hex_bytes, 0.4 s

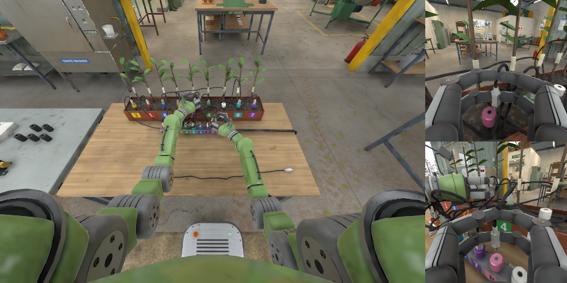R 10 592 588, -58 0 81, 81 0 58, 0, tips 23 -3 130, 18 7 134, -18 10 129, -18 -13 131. L -102 549 722, 39 3 92, 92 0 -39, 0, tips 17 8 128, 18 -5 129, -18 -12 128, -18 12 127. Base. Head 0 55. Camera 1518, 0 82 57, 100 0 0

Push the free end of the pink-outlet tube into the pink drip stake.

800800800800800800FFD8008008008008008008008008008008008008087A07CD800800800FFF800800800800800800800800800800800800800800800800800
